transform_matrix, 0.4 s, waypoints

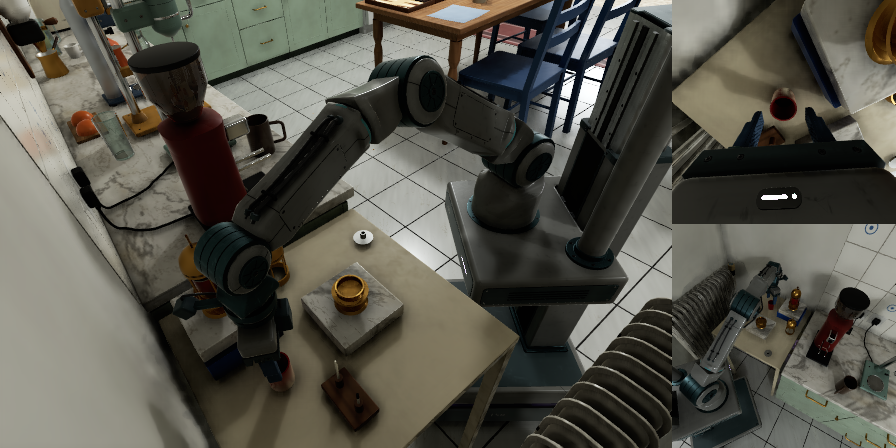R 542 424 885, -1 1 -100, 20 -98 -1, 60. Base. Camera 382 726 1441, 9 -73 -68, -100 -3 -9
matrix: 0.980 0.197 -0.007 0.542 0.197 -0.980 0.007 0.424 -0.006 -0.008 -1.000 0.885; gripper: 0.060
base: 0.000 0.000 0.000

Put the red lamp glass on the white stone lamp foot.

matrix: 0.980 0.197 -0.007 0.543 0.197 -0.980 0.007 0.425 -0.005 -0.008 -1.000 0.845
